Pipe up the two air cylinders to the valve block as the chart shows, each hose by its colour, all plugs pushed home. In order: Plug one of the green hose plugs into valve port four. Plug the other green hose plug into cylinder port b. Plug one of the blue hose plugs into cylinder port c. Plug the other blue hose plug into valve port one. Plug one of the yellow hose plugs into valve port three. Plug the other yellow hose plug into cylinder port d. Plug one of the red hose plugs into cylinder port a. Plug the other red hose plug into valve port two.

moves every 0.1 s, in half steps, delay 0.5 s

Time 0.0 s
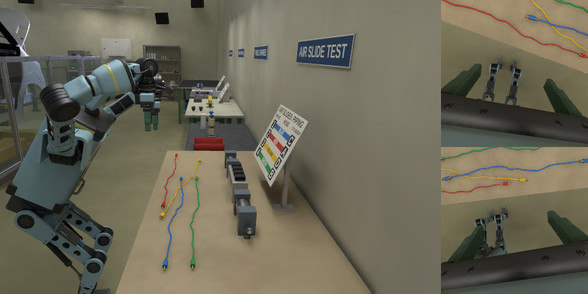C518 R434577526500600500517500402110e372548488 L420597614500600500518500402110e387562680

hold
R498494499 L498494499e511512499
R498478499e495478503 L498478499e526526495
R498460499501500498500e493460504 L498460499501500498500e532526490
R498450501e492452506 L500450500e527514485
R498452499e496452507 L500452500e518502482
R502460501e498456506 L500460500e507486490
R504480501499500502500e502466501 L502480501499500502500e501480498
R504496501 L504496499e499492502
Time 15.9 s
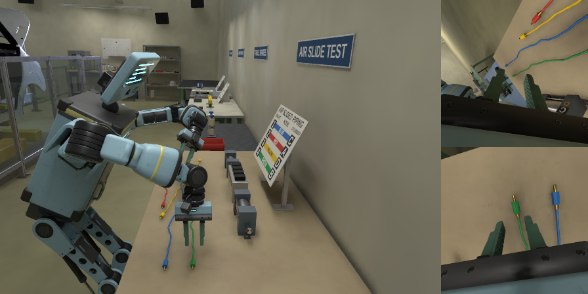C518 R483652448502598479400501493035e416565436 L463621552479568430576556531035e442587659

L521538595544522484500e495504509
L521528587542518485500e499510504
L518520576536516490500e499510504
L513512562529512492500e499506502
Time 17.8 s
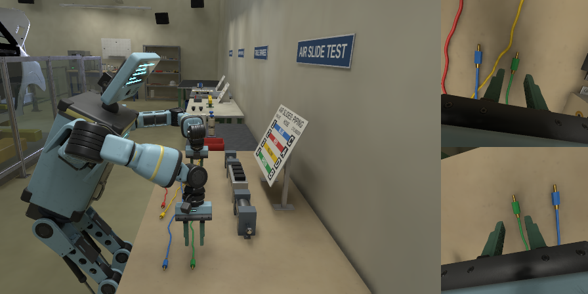C518 R483652448502598479400501493035e416565436 L472651608498598520600500508035e440594665

R499540487 L500540508
R500534492 L500532508
R499522496 L500522506
R499512498500500500465 L499514504500500500465
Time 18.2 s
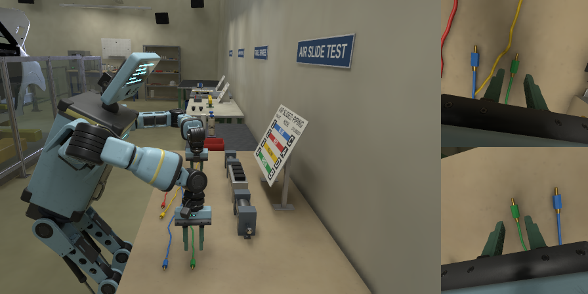C518 R483656447501598479400500493035e417567435 L472655608499598521600500507035e440596665

R501506498 L500506500
R500504500 L500502500
L500502500
hold
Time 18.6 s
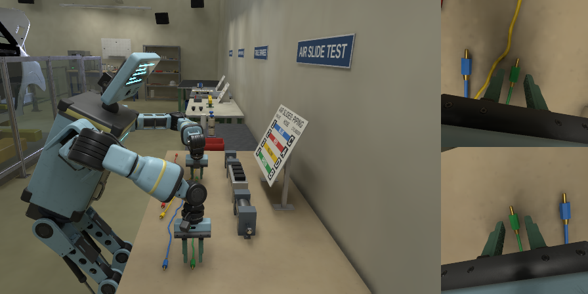C518 R482665444501598479400500493035e419570435 L472664610499598521600500507035e439601667

hold
hold
hold
R500490500 L501494498
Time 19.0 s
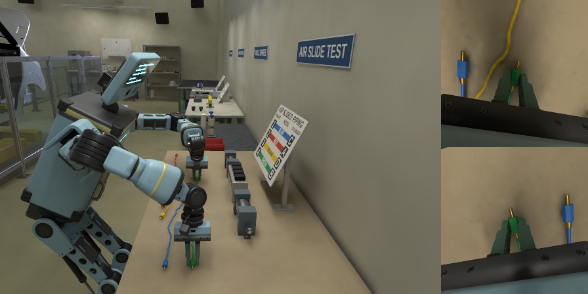C518 R482666444501598479400500493015e419571435 L472666611499598521600500507015e439602667

R500476500 L503482497
R496454501499494496500 L510462493500506500500
R492438500499486489500 L515450492500512500500
R489432501500482479500 L517446490500518500500
R485438502499480473500 L517450492500522500500
R484446504499480468500 L517454492500522500500
R484454506496480470500e410588449 L518462495500522500500
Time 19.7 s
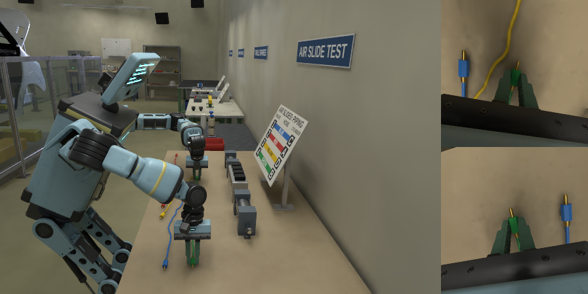C518 R482664444501598479400500493014e418570435 L473664610499598521600500507015e439601667

R485466508496482472500e425630458 L518468497500520500500
R490474507496486476500e449656475 L515476498500516500500
R491478510496486478500e466656496 L513478499500514500500
R488478511493486475500 L515476500500518500500
